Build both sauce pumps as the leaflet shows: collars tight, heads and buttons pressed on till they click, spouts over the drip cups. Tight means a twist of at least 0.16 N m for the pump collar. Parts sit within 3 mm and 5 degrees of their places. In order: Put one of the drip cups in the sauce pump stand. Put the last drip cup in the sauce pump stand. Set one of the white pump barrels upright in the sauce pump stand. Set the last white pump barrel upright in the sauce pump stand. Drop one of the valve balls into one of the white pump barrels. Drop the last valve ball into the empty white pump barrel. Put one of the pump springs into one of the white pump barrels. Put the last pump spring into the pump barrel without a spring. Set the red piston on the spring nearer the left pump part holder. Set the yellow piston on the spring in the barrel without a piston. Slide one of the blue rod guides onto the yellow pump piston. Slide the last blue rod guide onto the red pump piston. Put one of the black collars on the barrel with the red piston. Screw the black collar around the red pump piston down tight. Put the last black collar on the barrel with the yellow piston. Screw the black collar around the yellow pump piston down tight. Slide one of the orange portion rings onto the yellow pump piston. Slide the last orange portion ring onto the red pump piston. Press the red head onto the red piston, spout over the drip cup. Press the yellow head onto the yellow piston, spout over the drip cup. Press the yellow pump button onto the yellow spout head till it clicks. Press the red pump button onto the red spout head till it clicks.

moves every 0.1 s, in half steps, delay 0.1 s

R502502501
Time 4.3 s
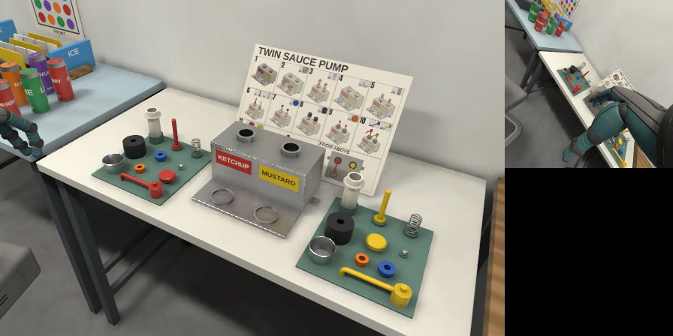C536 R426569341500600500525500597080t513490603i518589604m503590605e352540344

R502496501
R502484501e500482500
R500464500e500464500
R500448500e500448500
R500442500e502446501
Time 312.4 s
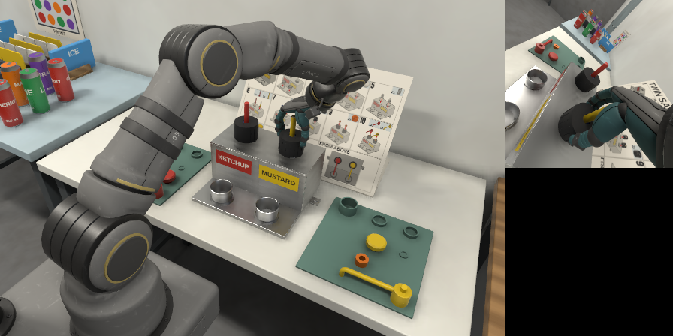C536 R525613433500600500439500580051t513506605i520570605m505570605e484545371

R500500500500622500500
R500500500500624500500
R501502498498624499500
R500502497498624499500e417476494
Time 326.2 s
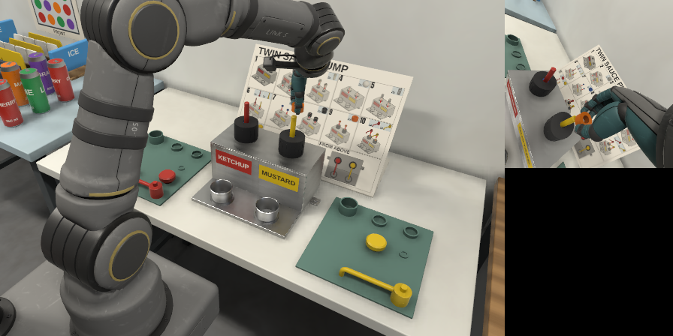C536 R526591431500600500507500600018t513523605i521553606m505554605e469529354

R497502503500500500500
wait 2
R502510501
R502518501
R502524501
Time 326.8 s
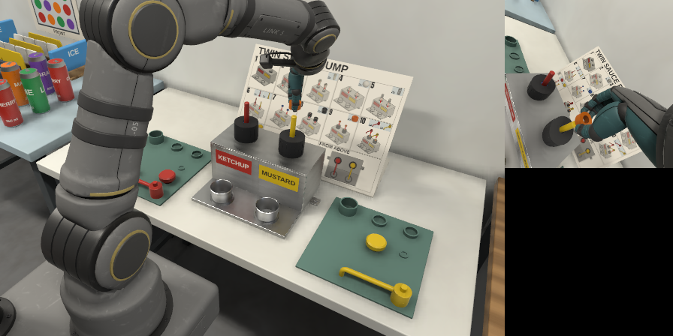C536 R525591432500600500508500600018t513523605i521553606m505554605e469529355

R501526498e498502509
R501522498
R500520500
R500516500
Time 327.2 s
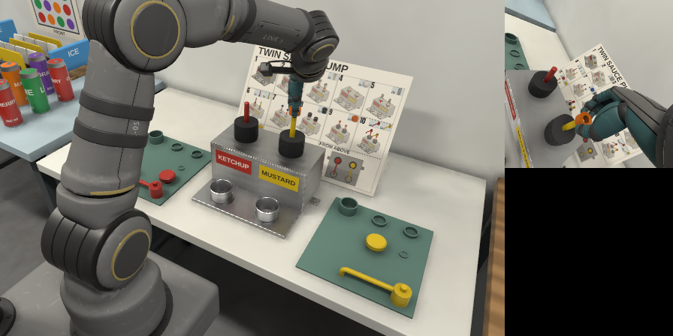C536 R525595432500600500508500600018t513523605i521553606m505554605e469530356

R500516500
hold
Rt500512496i498493498
hold
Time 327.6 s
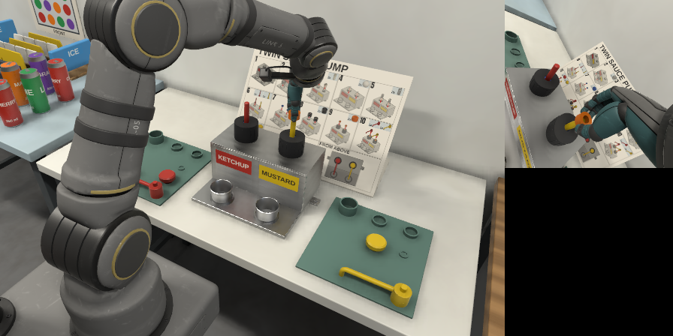C536 R525597433500600500508500600018t513523605i521553606m505554605e469530357

hold
R500520500
R500536500
R500554500
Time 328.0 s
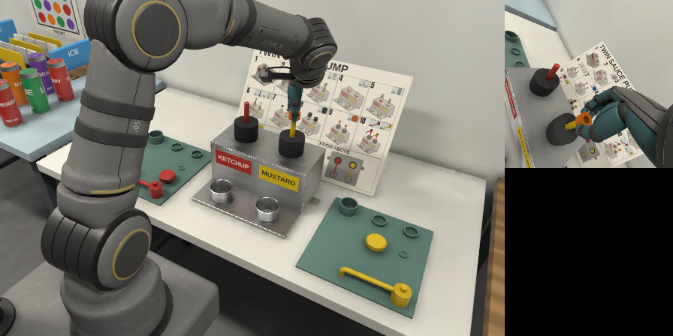C536 R525598433500600500508500600018t512523604i520553606m505554605e469530357

R503556500
R501548498
R500534500
R500518500
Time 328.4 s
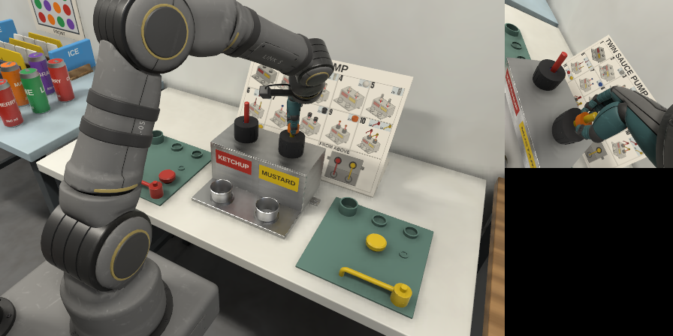C536 R525606433500600500508500600018t512523604i520553605m505554605e471531359

hold
hold
R500502500
hold
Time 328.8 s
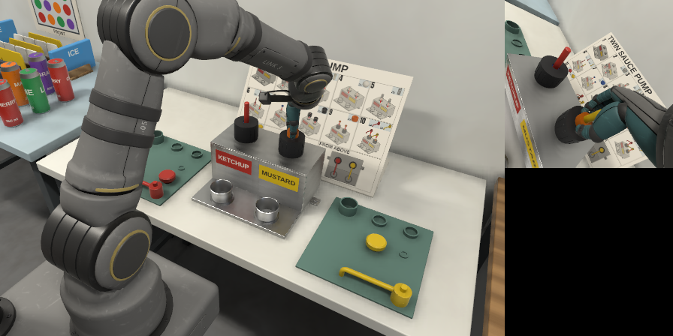C536 R525609433500600500508500600018t512523604i520553605m505554605e472532359

Rt501509498i499495499m500496499
Rt500503500i500498500m500499500
Rt500499500i500501500m500501500
Rt500499500
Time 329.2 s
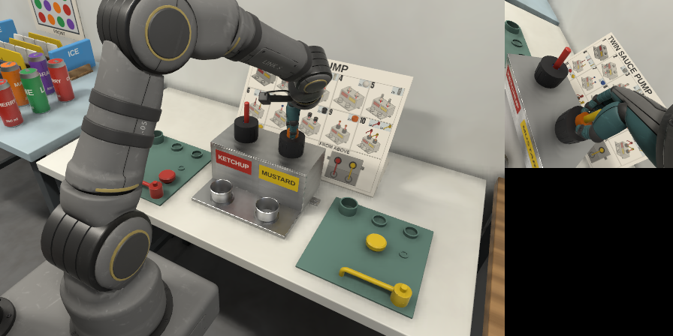C536 R525609433500600500508500600019t512522604i520554606m505555605e472532359

Rt500499500i500502500m500502500
Rt500498500i500503500m500502500
Rt500494500i500507500m500506500
Ri500508500m500507500
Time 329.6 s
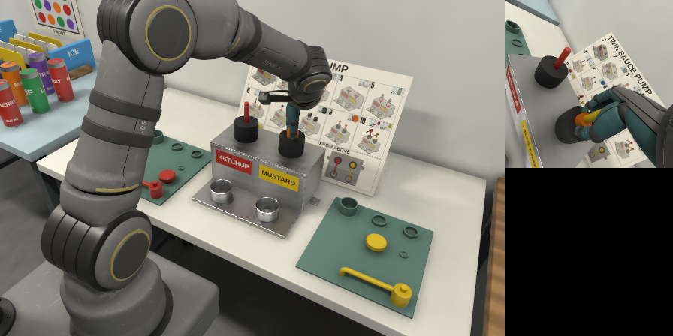C536 R525609433500600500508500600023t512520604i520556606m505557605e472532359

hold
Rt501498500
hold
hold
hold
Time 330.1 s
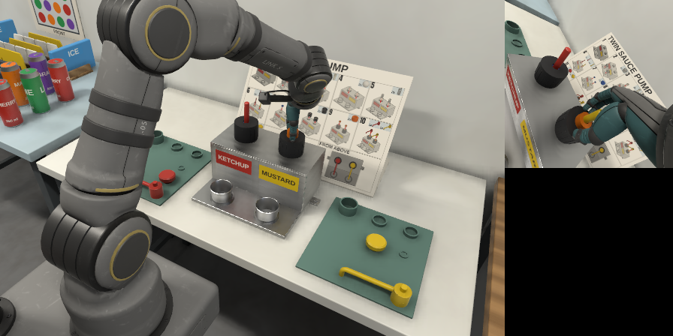C536 R525609433500600500508500600036t513515604i520564606m505564605e472532359

hold
R500472500t500499500i500501500m501501500
R500440500500502500500
R497406500500510500500
R486400501500520500500
R458416506500528500500
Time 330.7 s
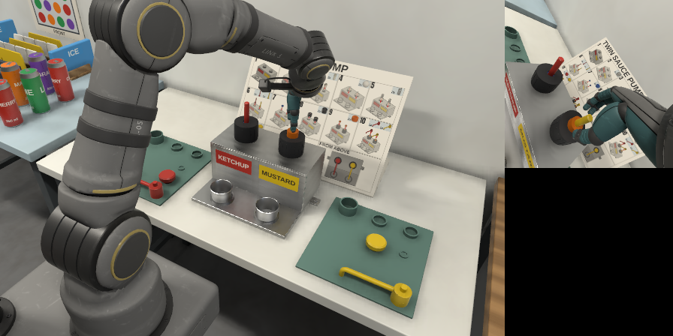C536 R525600433500600500509500600038t513514604i520565606m506564606e470530357

R427446511500534500500
R398486514497540500500
R379516517497544500500
R372538519499546502500
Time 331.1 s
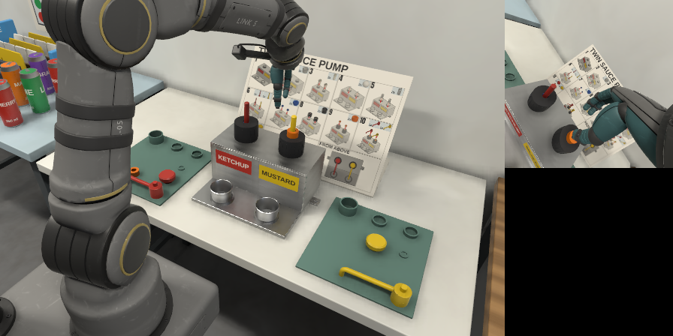C536 R514589434500600500528500596038t513514604i520565606m506565606e462526349

R371550520502546501500
R374558520503548500500
R377564520501548498500
R378566518500548500500
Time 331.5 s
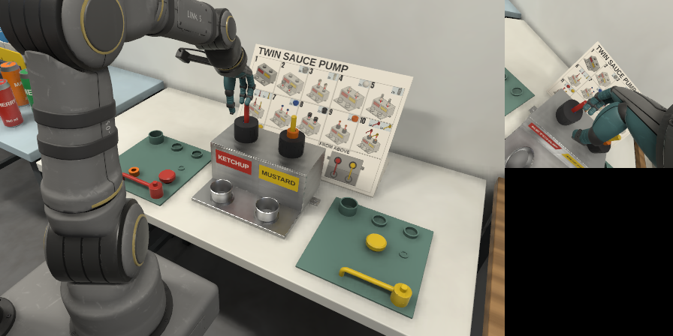C536 R492596437499600499553501585038t513514604i520565606m506565606e457525343

R381570518500548500500
R382572517500548500500
R384576518500548500500
R384576518502548501500
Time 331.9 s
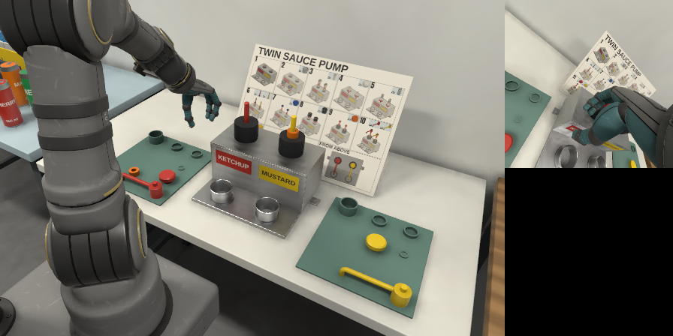C536 R471608440500600499575501566038t513514604i520565606m506565606e452526350

R385580517502548501500
R385580517500548500500e427552577
R388582516500548500500
R389584518500546500500
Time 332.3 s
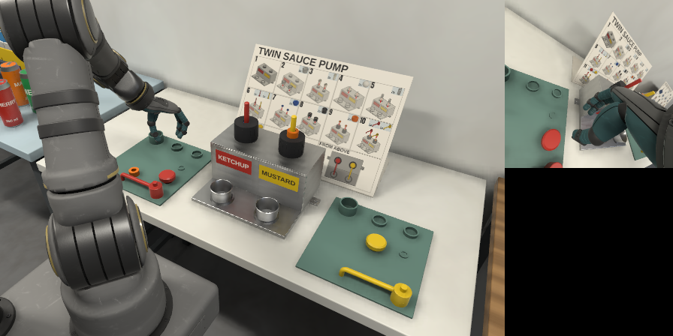C536 R451621443500600500591501542038t513514604i520565606m506565606e442533364

R395586514502544501500
R413578512500536500500
R434564509500528500500
R464540505500516500500
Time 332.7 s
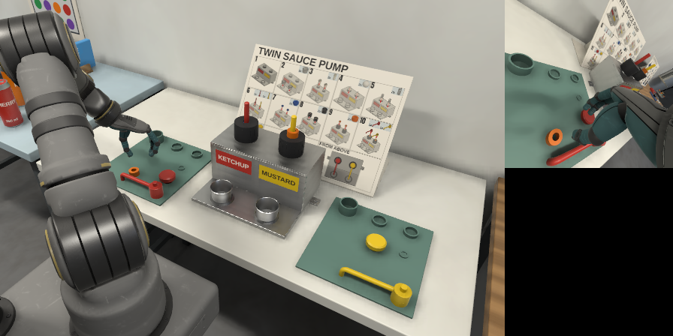C536 R432635445500600500599500517038t513514604i520565606m506565606e429546376

hold
hold
R501502498
hold
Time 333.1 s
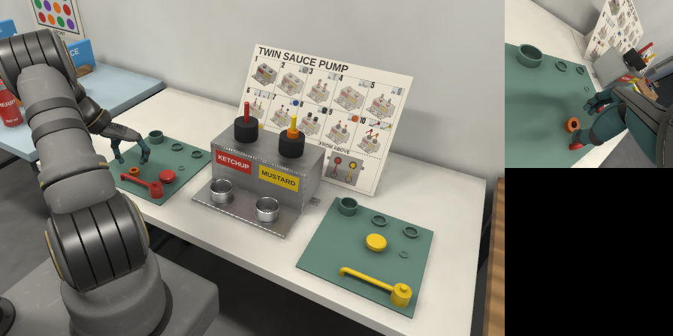C536 R427640446500600500600500510038t513514604i520565606m506565606e426552379

R501506498
R500524500
R500544500
R500552500
R500544500
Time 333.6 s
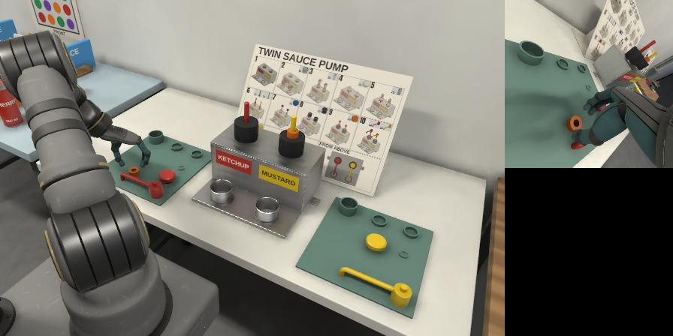C536 R427643446500600500600500510038t513514604i520565606m506565606e425553380

R501526498
hold
hold
Ri500500499
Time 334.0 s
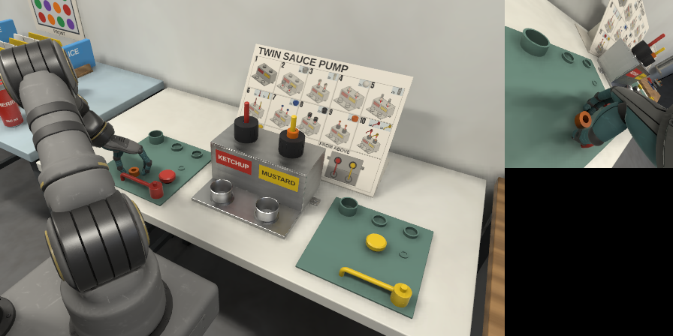C536 R427649446500600500600500510038t513514604i520565606m506565606e424556381

R500502500
Rt500503500i500496500m500497500
Rt500505500m500494500
Rt500505500i500495500
Rt500504500i500494500m500494500
Rt500504500i500494500m500494500
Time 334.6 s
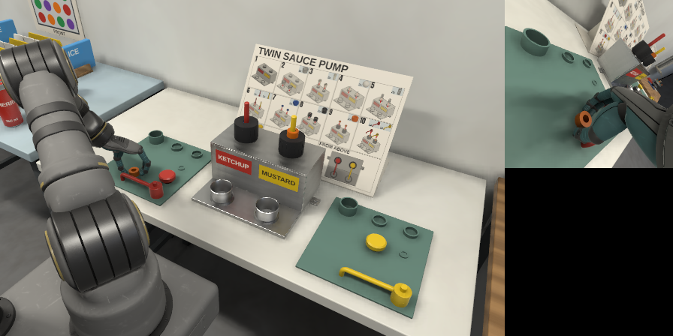C536 R427649446500600500600500510029t513518604i520561606m506560606e424556381

Rt500504500i500495500m500494500
Rt500504500i500494500m500494500
Rt500499500i500494500m500499500
Rt500505499i500498499m499498499
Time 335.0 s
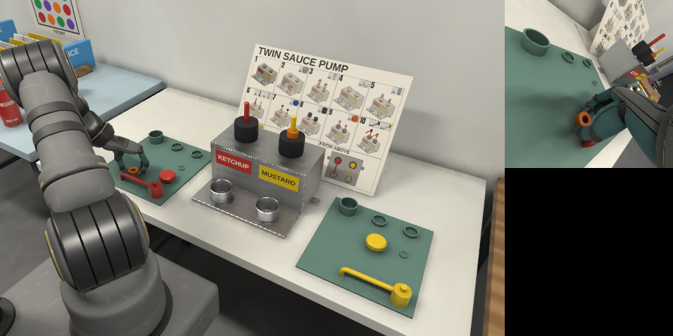C536 R427649446500600500600500510021t513521605i520554606m506554606e424556381

Rt501511498i499498499m499496498
Rt501513497i499497499m500495498
Rt501509498m500496499
Rt500509498i499494498m500495498
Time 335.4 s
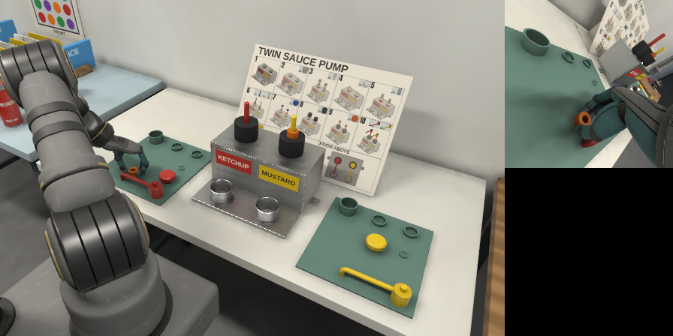C536 R427649446500600500600500510019t513522605i520554606m505553605e424556381

hold
hold
R507480501502496501500
R516454500502492501500
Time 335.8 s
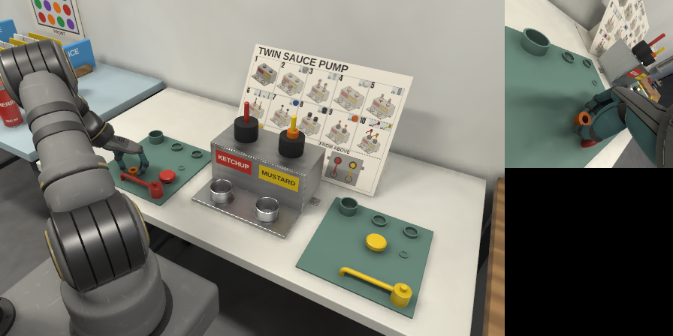C536 R427649446500600500600500510018t513522605i520554605m505553605e424556381

R543424500500486500500
R568412501500480500500
R591408502500476500500t501511497m500495498
R601410500500474500500t501512497i499494498m500494498
